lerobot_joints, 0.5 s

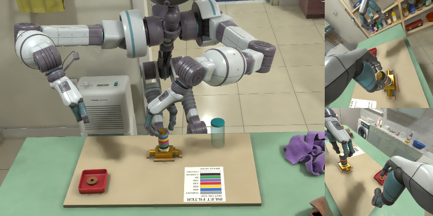R joints 2 105 46 98 110 -59 12, 734 -468 202, -3 22 -97, 98 18 1, 30, tips 24 24 133, 25 93 135, 8 54 93. L joints 128 12 -74 73 100 -72 -22, 806 -191 142, -1 2 -100, -12 99 2, 39, tips 21 -27 154, 34 -87 155, 9 -87 154. Torso joints 272. Camera 2145 -397 1103, -83 13 -54, 20 98 -8
{"right_j1.pos": 1.9, "right_j2.pos": 105.4, "right_j3.pos": 45.8, "right_j4.pos": 97.7, "right_j5.pos": 110.0, "right_j6.pos": -59.3, "right_j7.pos": 11.6, "right_grip.pos": 25, "right_thumb_x.pos": 24.3, "right_thumb_y.pos": 23.7, "right_thumb_z.pos": 133.4, "right_index_x.pos": 24.7, "right_index_y.pos": 93.1, "right_index_z.pos": 134.7, "right_middle_x.pos": 8.2, "right_middle_y.pos": 54.1, "right_middle_z.pos": 93.0, "left_j1.pos": 127.7, "left_j2.pos": 11.8, "left_j3.pos": -74.1, "left_j4.pos": 72.9, "left_j5.pos": 99.8, "left_j6.pos": -72.5, "left_j7.pos": -22.3, "left_grip.pos": 33, "left_thumb_x.pos": 21.3, "left_thumb_y.pos": -27.5, "left_thumb_z.pos": 153.6, "left_index_x.pos": 34.1, "left_index_y.pos": -86.8, "left_index_z.pos": 154.8, "left_middle_x.pos": 8.9, "left_middle_y.pos": -87.2, "left_middle_z.pos": 154.3, "t1.pos": 272.4}

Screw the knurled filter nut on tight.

{"right_j1.pos": 1.7, "right_j2.pos": 105.4, "right_j3.pos": 45.8, "right_j4.pos": 97.6, "right_j5.pos": 110.1, "right_j6.pos": -59.1, "right_j7.pos": 11.5, "right_grip.pos": 25, "right_thumb_x.pos": 24.3, "right_thumb_y.pos": 23.7, "right_thumb_z.pos": 133.4, "right_index_x.pos": 24.7, "right_index_y.pos": 93.1, "right_index_z.pos": 134.6, "right_middle_x.pos": 8.0, "right_middle_y.pos": 54.2, "right_middle_z.pos": 92.3, "left_j1.pos": 130.9, "left_j2.pos": 14.1, "left_j3.pos": -79.6, "left_j4.pos": 87.3, "left_j5.pos": 70.9, "left_j6.pos": -73.2, "left_j7.pos": 39.8, "left_grip.pos": 31, "left_thumb_x.pos": 21.5, "left_thumb_y.pos": -29.2, "left_thumb_z.pos": 153.6, "left_index_x.pos": 34.3, "left_index_y.pos": -87.0, "left_index_z.pos": 154.8, "left_middle_x.pos": 8.8, "left_middle_y.pos": -87.2, "left_middle_z.pos": 154.3, "t1.pos": 273.3}
